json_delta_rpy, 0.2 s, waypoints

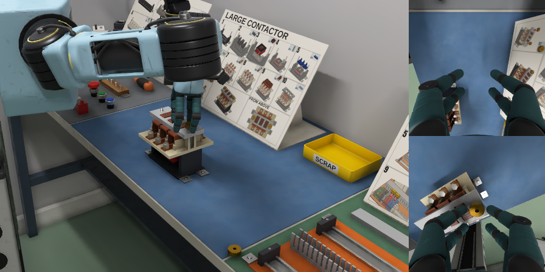R 346 -142 142, -9 1 -100, -19 -98 0, 32, tips 19 -24 131, 19 24 131, -19 23 131, -19 -23 131. L 413 132 162, 0 0 -100, 96 28 0, 45, tips 19 31 131, 19 -30 131, -19 -30 131, -19 30 131. Base. Camera 9 -1178 681, 31 83 -47, 94 -34 3

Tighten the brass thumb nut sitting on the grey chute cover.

{"right": {"position": {"x": 8.4, "y": -17.9, "z": 0.0}, "rotation": {"roll": 0.0, "pitch": -0.1, "yaw": 66.5}, "thumb": {"thumb_x": 0.0, "thumb_y": 0.1, "thumb_z": 0.0}, "index": {"index_x": 0.0, "index_y": -0.4, "index_z": -0.1}, "middle": {"middle_x": 0.0, "middle_y": -0.8, "middle_z": 0.2}, "ring": {"ring_x": 0.0, "ring_y": 0.8, "ring_z": 0.2}}, "left": {"position": {"x": -0.3, "y": -0.5, "z": 0.0}, "thumb": {"thumb_x": 0.0, "thumb_y": -0.2, "thumb_z": 0.0}, "index": {"index_x": 0.0, "index_y": 0.4, "index_z": 0.0}, "middle": {"middle_x": 0.0, "middle_y": -0.1, "middle_z": -0.1}, "ring": {"ring_x": 0.0, "ring_y": 0.1, "ring_z": -0.1}}, "base": {"forward": 0.6, "left": 0.3, "turn_left": 0.0}}
